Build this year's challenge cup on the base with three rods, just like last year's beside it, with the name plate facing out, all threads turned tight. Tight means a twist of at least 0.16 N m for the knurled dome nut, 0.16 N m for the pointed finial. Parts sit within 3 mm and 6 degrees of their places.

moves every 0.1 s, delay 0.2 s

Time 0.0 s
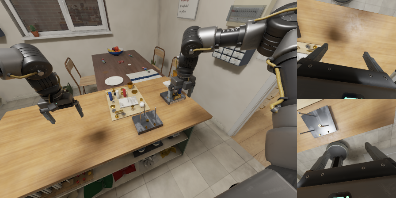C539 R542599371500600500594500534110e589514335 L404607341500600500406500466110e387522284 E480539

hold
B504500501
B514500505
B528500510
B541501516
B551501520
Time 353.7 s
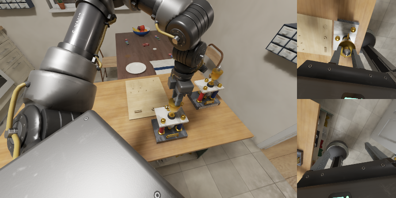C548 R644597263500600500576500435110e637512204 L530595332500600500514500401032e476501352 E541548

L483471488
L469470478500500500527
L457475468e462479490
L455484467e464483491
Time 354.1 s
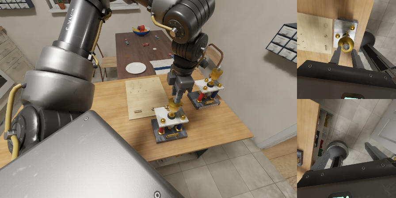C548 R644597263500600500576500435110e636512204 L524585328500600500514500401036e468495350 E541548

L463491474e472488493
L478495484
L491498493
hold
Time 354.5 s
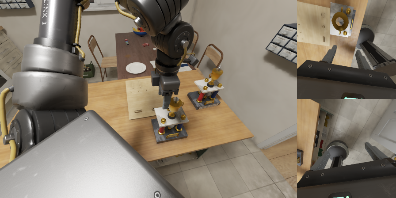C548 R645597263500600500576500435110e637512204 L511580318501600501514501401059e457490347 E541548

L500500500
hold
hold
hold
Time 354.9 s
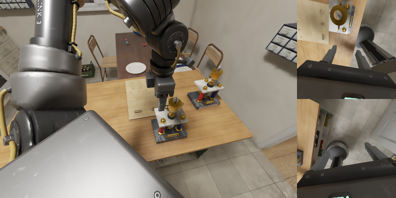C548 R644597263500600500576500435110e637512204 L509580317500600500514500401059e456490347 E541548

hold
hold
hold
hold
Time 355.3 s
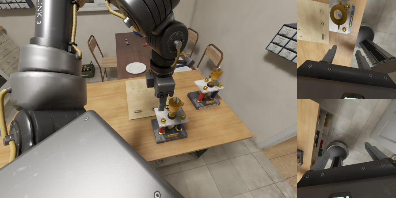C548 R644597263500600500576500435110e637512204 L509580317500600500514500401059e457490347 E541548

hold
hold
hold
hold
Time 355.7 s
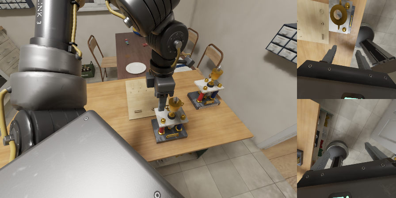C548 R644597263500600500576500435110e637512204 L509580317500600500514500401059e457490347 E541548

hold
hold
hold
hold
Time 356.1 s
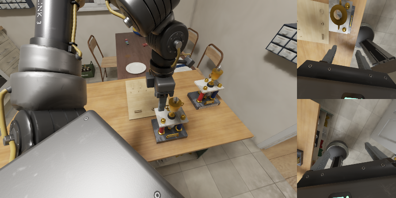C548 R644597263500600500576500435110e637512204 L509580317500600500514500401059e457490347 E541548

done
